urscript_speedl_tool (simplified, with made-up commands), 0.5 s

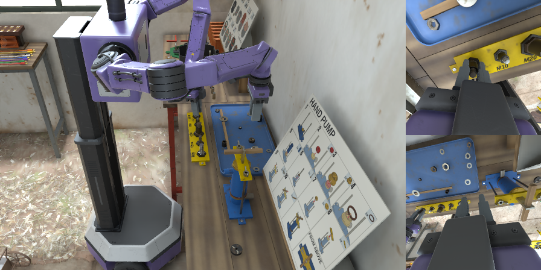R 188 659 955, 0 100 0, 9 0 -100, 24. L -7 891 1310, 10 99 -5, -42 0 -91, 20. Base. Camera 931, 1 62 79, 100 -2 0

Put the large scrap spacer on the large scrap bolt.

right: speedl(in_tool([0.000, 0.000, 0.000, 0.00, 0.00, 0.00]), a=5)
right: rq_move(189)
left: speedl(in_tool([0.001, 0.000, -0.002, 0.00, 0.00, 0.00]), a=5)
left: rq_move(162)
set_base([0.000, 0.000, 0.000])
